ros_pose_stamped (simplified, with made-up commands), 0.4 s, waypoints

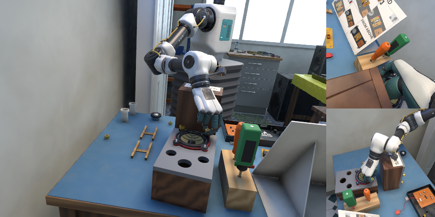R 468 -519 137, -6 2 -100, 98 -21 -7, 7, tips 16 38 123, 24 60 124, 6 60 124, -10 43 56, -22 42 51. Base. Camera 893 -1044 456, -73 58 -36, 60 80 7
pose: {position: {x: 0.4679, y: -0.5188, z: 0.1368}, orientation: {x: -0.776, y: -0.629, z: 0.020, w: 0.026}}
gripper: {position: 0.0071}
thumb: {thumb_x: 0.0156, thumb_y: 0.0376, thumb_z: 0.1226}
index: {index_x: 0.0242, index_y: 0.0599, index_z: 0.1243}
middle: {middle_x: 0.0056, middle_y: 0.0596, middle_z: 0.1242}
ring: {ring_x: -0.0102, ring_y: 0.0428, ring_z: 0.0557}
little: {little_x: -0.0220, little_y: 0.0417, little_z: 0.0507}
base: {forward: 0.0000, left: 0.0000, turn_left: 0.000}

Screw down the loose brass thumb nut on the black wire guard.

pose: {position: {x: 0.4682, y: -0.5197, z: 0.1371}, orientation: {x: -0.672, y: -0.740, z: 0.028, w: 0.022}}
gripper: {position: 0.0117}
thumb: {thumb_x: 0.0155, thumb_y: 0.0352, thumb_z: 0.1227}
index: {index_x: 0.0249, index_y: 0.0622, index_z: 0.1243}
middle: {middle_x: 0.0066, middle_y: 0.0619, middle_z: 0.1243}
ring: {ring_x: -0.0103, ring_y: 0.0429, ring_z: 0.0555}
little: {little_x: -0.0214, little_y: 0.0414, little_z: 0.0506}
base: {forward: 0.0000, left: 0.0000, turn_left: 0.001}
